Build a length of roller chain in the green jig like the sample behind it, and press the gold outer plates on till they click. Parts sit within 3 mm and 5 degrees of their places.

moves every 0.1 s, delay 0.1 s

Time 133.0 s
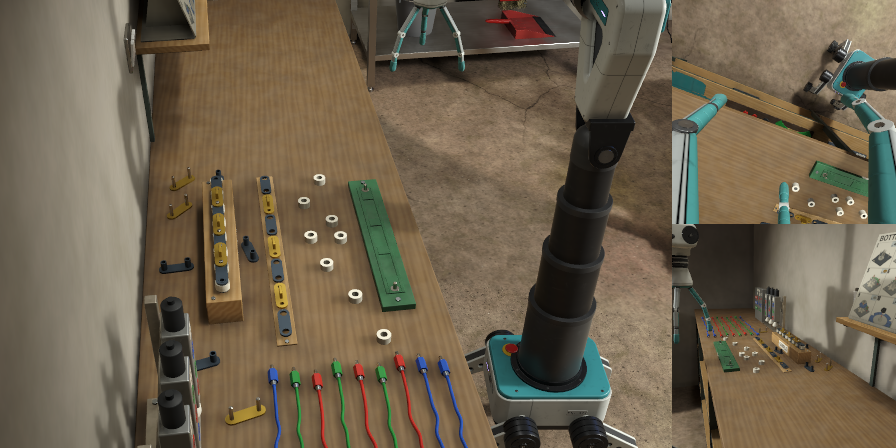C538 R556736726500600500500500400175t500404700i583548700m417548700e628663776

R501499499
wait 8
R501497498
R501489498t500506500i495497500m505497500
R501481498t500512500i490494500m510494500
R501482498t500512500i490494500m510494500
Rt500511500i491495500m509495500
R501495499t500511500i490495500m510495500
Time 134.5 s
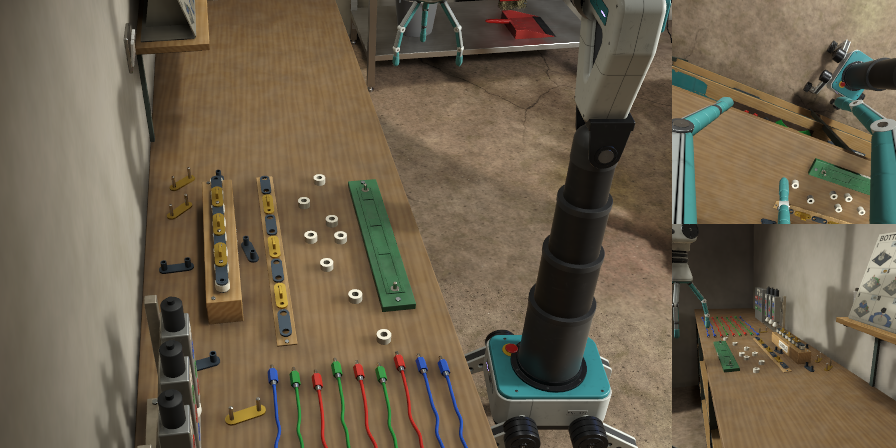C538 R556732725500600500500500400157t500415700i574542700m426542700e628662776

Rt500511500i490495500m510495500
Rt500511500i491495500m509495500
Rt500511500i491494500m509494500
Rt500511500i491494500m509494500
R501499498t500511500i490494500m510494500
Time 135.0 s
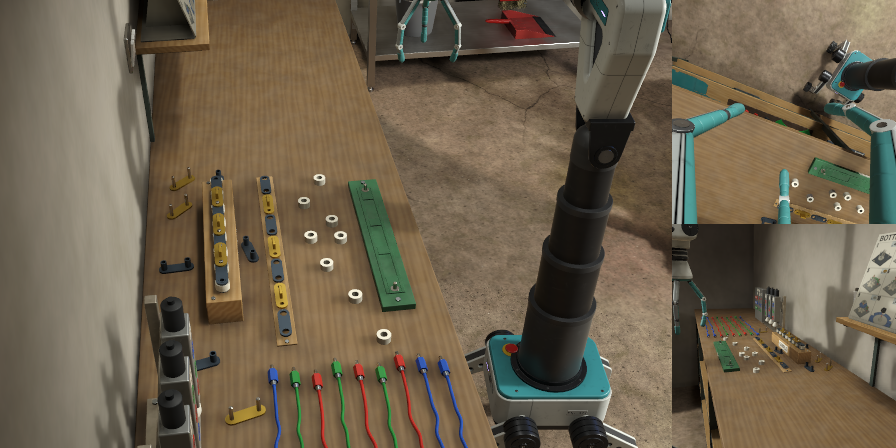C538 R556731725500600500500500400124t500432700i560535700m440535700e628662776

R501498497t500511500i490495500m510494500
Rt500511500i490494500m510494500
Rt500511500i490494500m510494500
R501498498t500512500i490494500m510494500
Rt500512500i490494500m510494500
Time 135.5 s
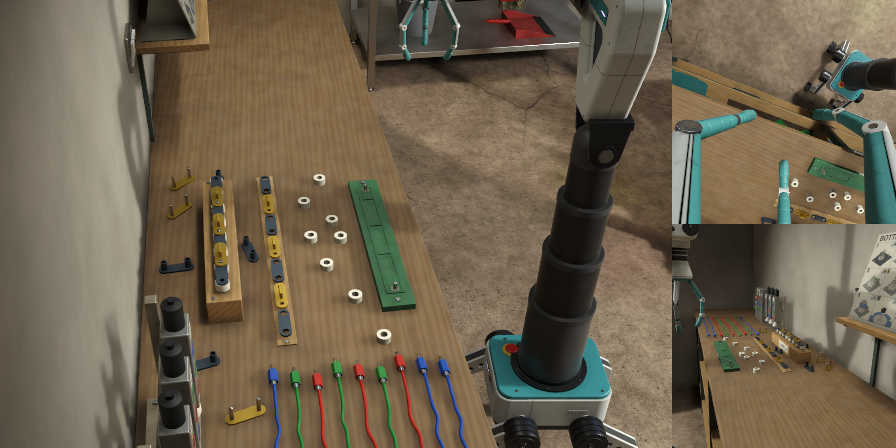C538 R556731725500600500500500400092t500449700i546526700m454526700e628662776

Rt500512500i490494500m511494500
Rt500512500i489494500m511494500
Rt500511500i489494500m511494500
Rt500506500i495497500m505497500
Rt500503500i495497500m504498500
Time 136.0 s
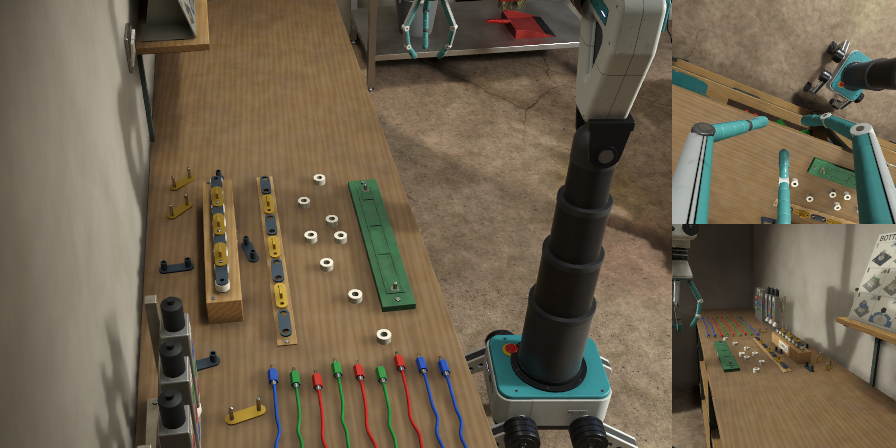C538 R556731725500600500500500400051t500470700i528516700m472516700e628662776

R501498499t500506498i492496498m508496498
R501497499t500501500i498499500m502499500
R501496498t500499500
R501496498
R501496498
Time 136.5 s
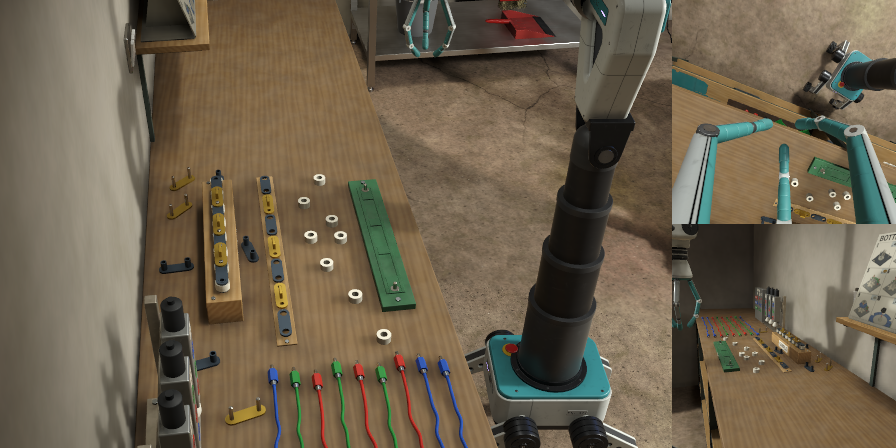C538 R556730725500600500500500400039t500474699i522513699m478513699e628662776

R500496498
R500495498
R500494498
R500494498499500500500e504507500
R500493498e504507500
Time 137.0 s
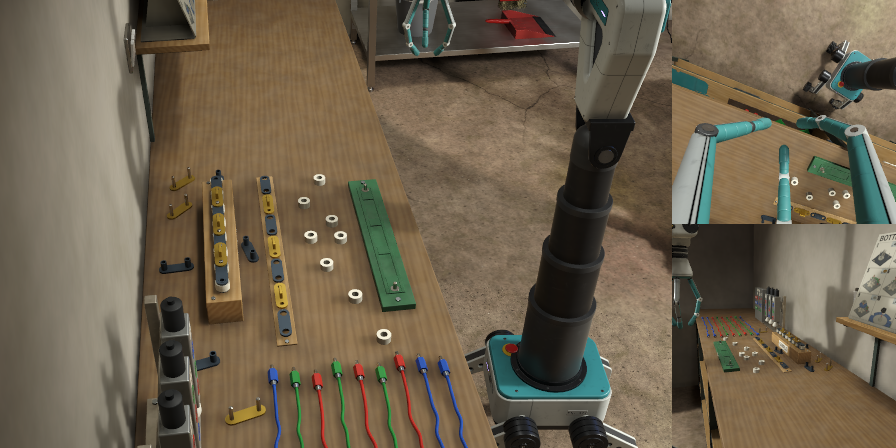C538 R556729725500600500500500400041t500473699i523514700m477514700e628661776

R500493498e504506500
R500492498e503503500
R500492497e503502501
R500492497e503502501
R500492498e503502501
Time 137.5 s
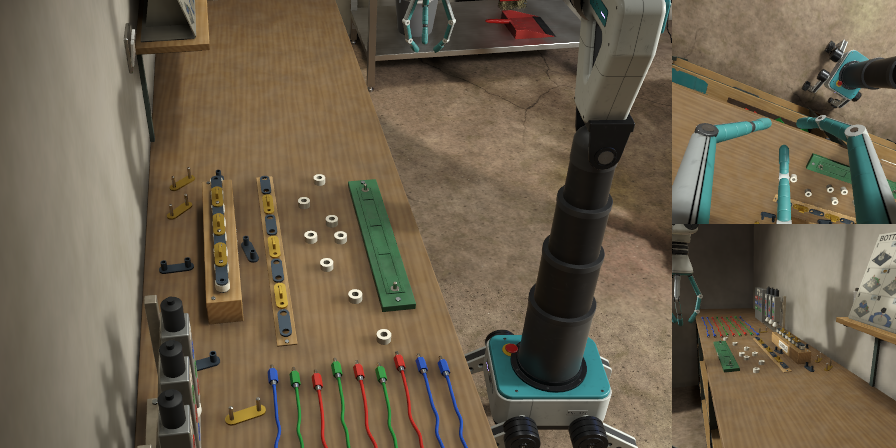C538 R555727725500600499500499400041t500473699i523514700m477514700e627661776

R500491498e503501501
R500491498499500500500e502501500
R500490497e502501500
R499490497e502501500
R499490498e501500500
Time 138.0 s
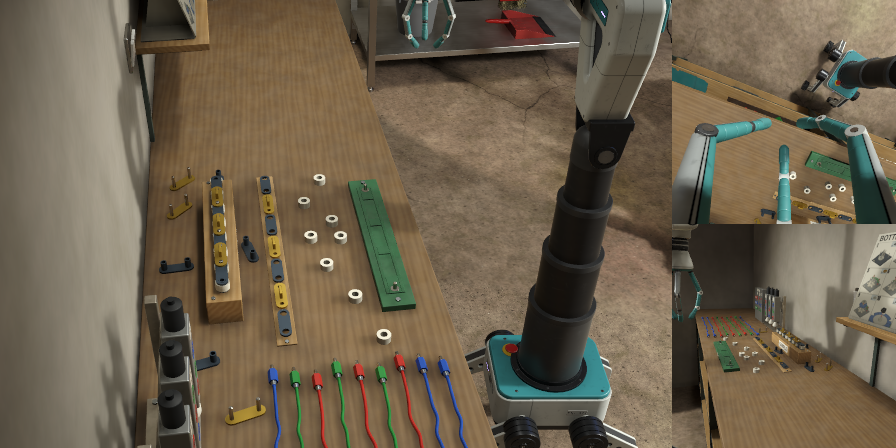C538 R555724724500600498500498400041t500473699i523514700m477514700e627660776

R500490498e501500500
R500489498e499516500
R500489498
R500488497
R499486495
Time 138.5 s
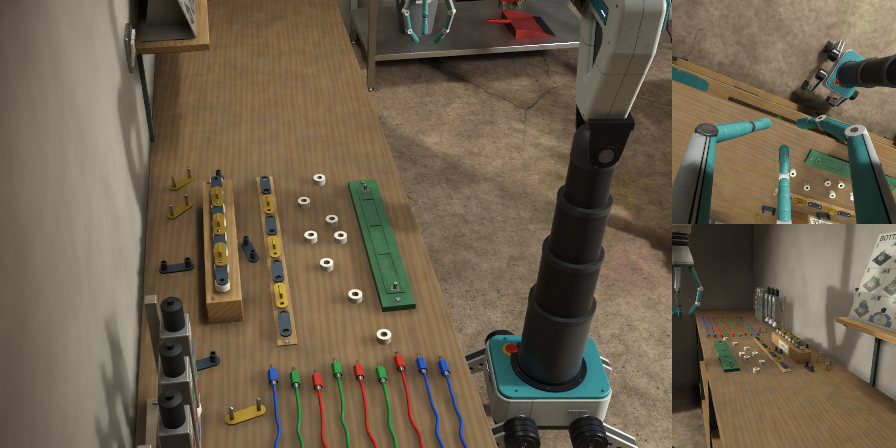C538 R555720724500600498499498400041t500473699i523514700m477514700e627659776

R497484493
R496482492
R495481492
R495482493e491495500
R498484496
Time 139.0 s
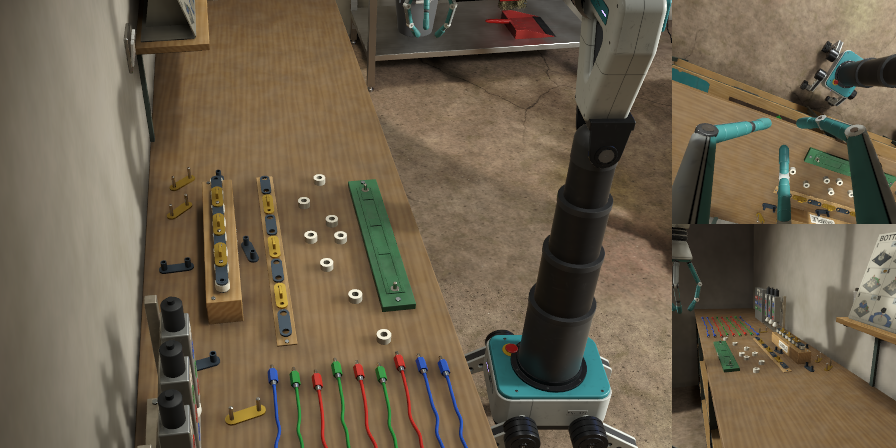C538 R555716724500600497500497400042t500473699i523514700m477514700e623669775

R501486498
R502487499
R500488499
R500488499501499500500
R500488499
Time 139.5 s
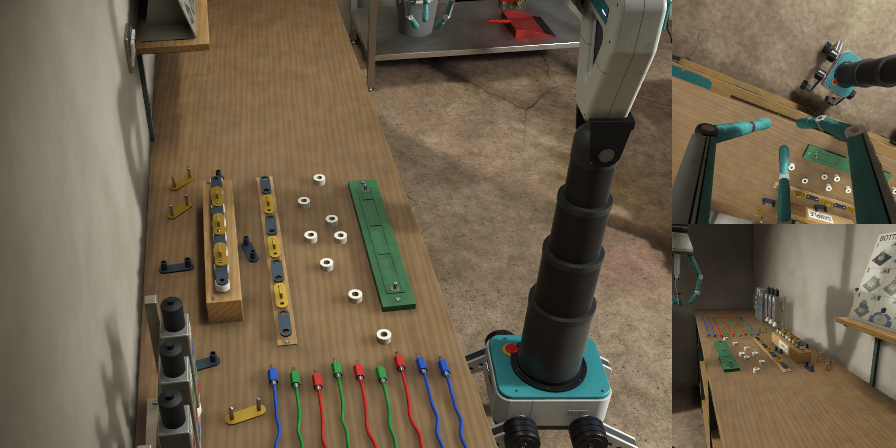C538 R554711724500600498500498400042t500473699i523514700m477514700e621667775

R501488499
R501489499
R502489499
R502490499
R502490499
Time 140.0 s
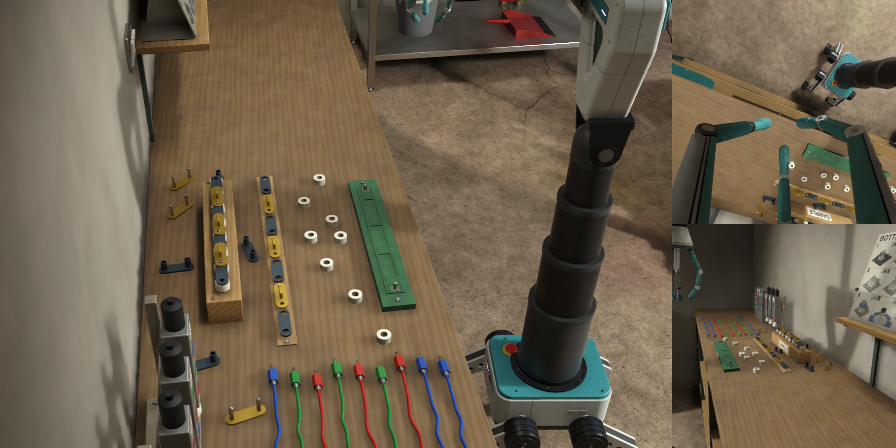C538 R555707724500600499501499400042t500473699i523514700m477514700e619669774

R502490499501501500500
R502491499
R501491499
R502492499
R502492499
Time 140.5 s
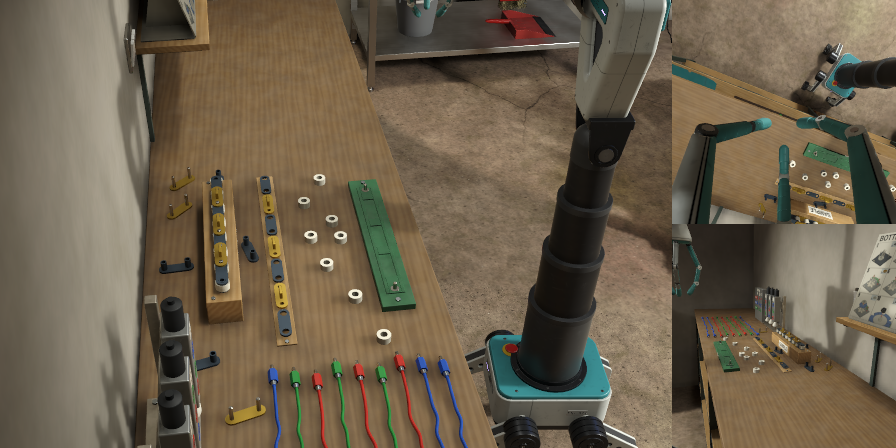C538 R555703725500600499500499400042t500473699i523514700m477514700e618669774

R502493499
R502494499
R501494499
R501495499e512479504
R501495499
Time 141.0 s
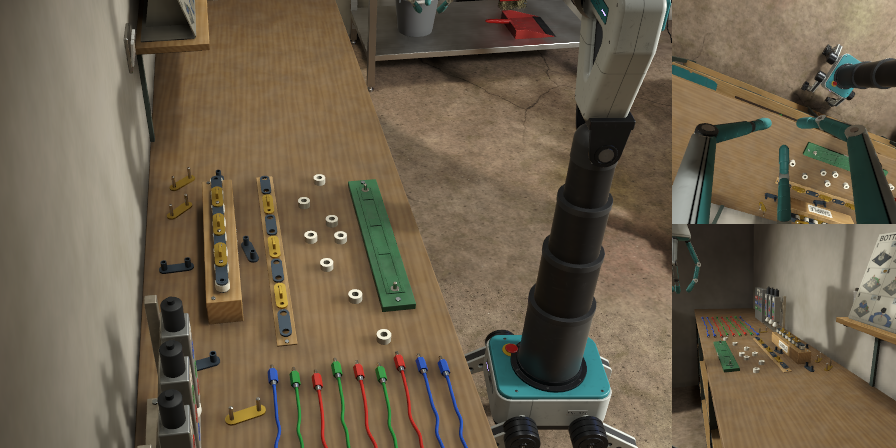C538 R556701725500600499500499400042t500473699i523514700m477514700e617669774

hold
R502497499
hold
Re509487501
R501498498501500500500
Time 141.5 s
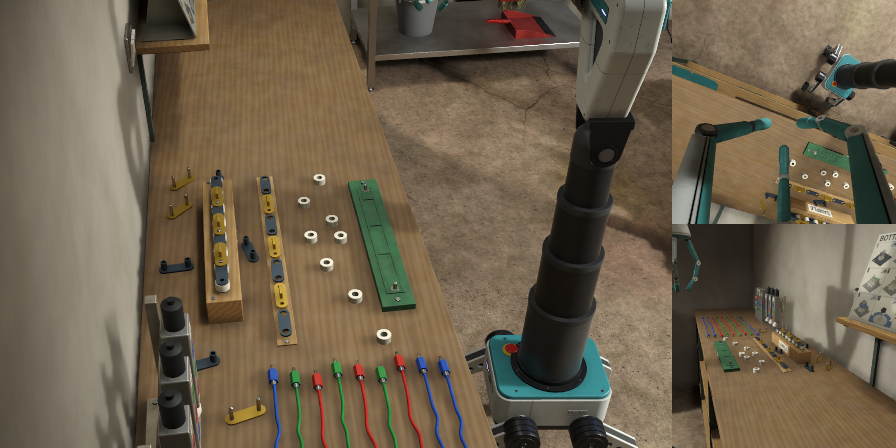C538 R556700726500600499500499400042t500473699i523514700m477514700e619665775

hold
hold
hold
hold
R501501498e506498501
R501506498e507503501
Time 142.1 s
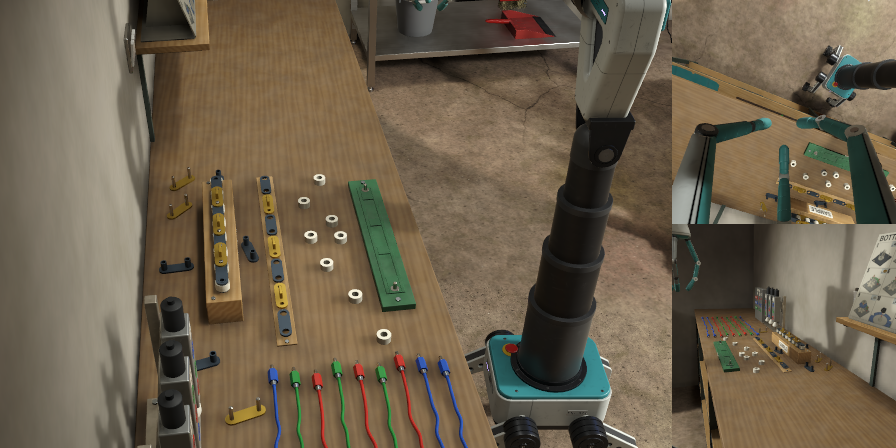C538 R556700726500600500500500400042t500473699i523514700m477514700e619664775

R501512498e507510501
R501518498e507515501
R501524498e509516502
R500528498e510517502
R500527498e509518502
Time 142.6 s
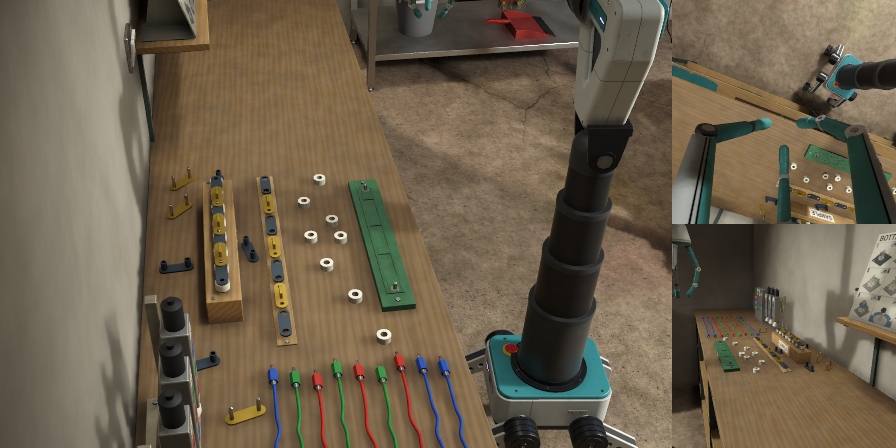C538 R556706726500600500500500400042t500473699i523514700m477514700e619670775

R500525498e508520501
R501522498e507518501
R501520498e507517502
R501519498e506517501
R501520498e507517502
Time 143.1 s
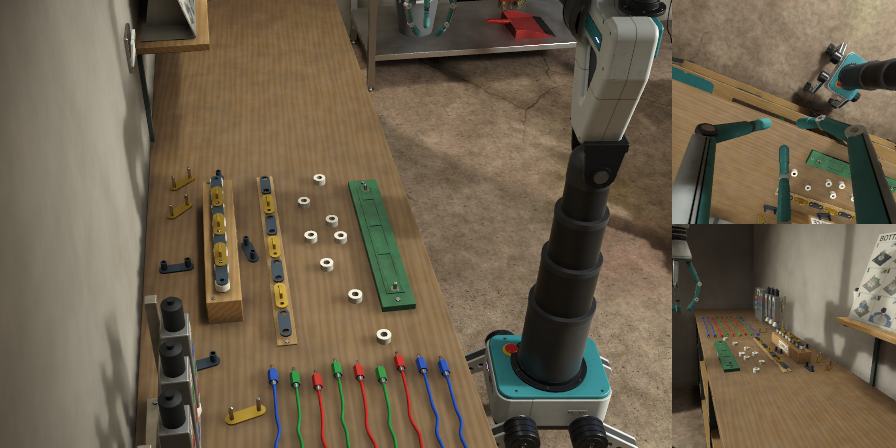C538 R556717726500600500500500400042t500473699i523514700m477514700e620679775

R500521498e506519502
R500524498e507519502
R500526498e507520502
R501528499e508521502
R501528498e507522502
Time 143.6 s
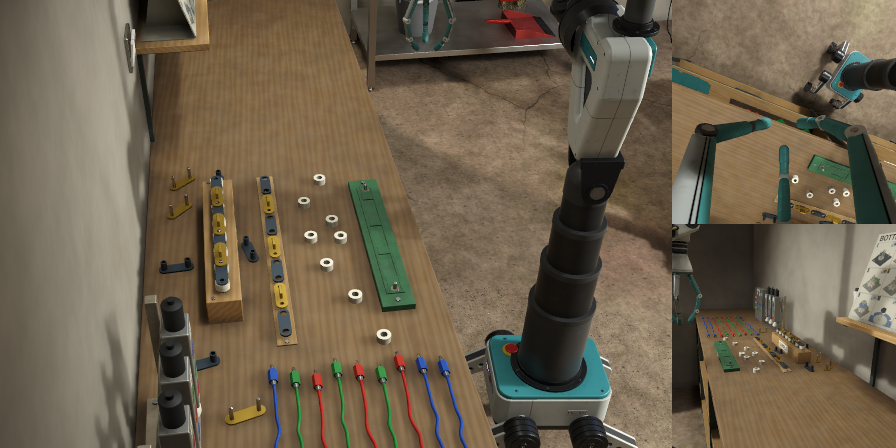C538 R556727726500600500500500400042t500473699i523514700m477514700e620689775

R501527498e507522501
R500528498e507520502
R500527498e507519502
R500528499e508518502
R500528498e509516502
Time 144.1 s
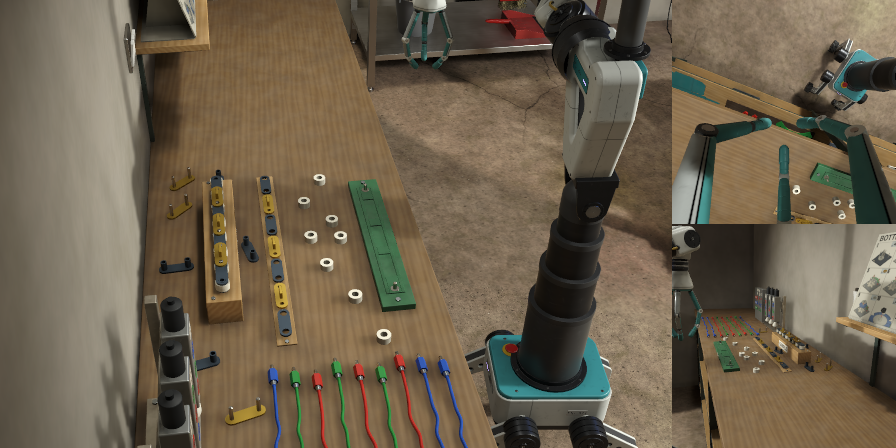C538 R556740726500600500500500400042t500473699i523514700m477514700e620700775

R501526498e509514501
R501526498e510511501
R501525498e511509501
R500524498e511507500
R501520498e510506500
